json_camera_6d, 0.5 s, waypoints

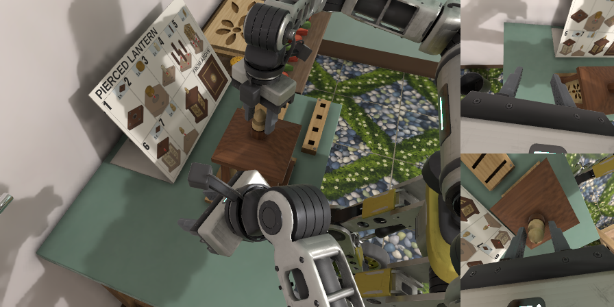R 59 -66 682, 1 60 80, 72 55 -42, 42. L -49 88 534, -56 11 82, 57 -67 48, 54. Base. Camera 746, -2 -60 -80
{"right": {"position": [0.059, -0.066, 0.682], "rotation": [0.696, -0.579, 0.426, 0.718, 0.552, -0.424], "gripper": 0.042}, "left": {"position": [-0.049, 0.088, 0.534], "rotation": [-0.599, -0.738, -0.310, 0.573, -0.666, 0.478], "gripper": 0.054}, "base": [0.000, 0.000, 0.000]}

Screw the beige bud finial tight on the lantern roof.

{"right": {"position": [0.059, -0.066, 0.683], "rotation": [0.689, -0.584, 0.430, 0.725, 0.546, -0.420], "gripper": 0.008}, "left": {"position": [-0.049, 0.087, 0.534], "rotation": [-0.599, -0.738, -0.310, 0.573, -0.666, 0.478], "gripper": 0.054}, "base": [0.000, 0.000, 0.000]}
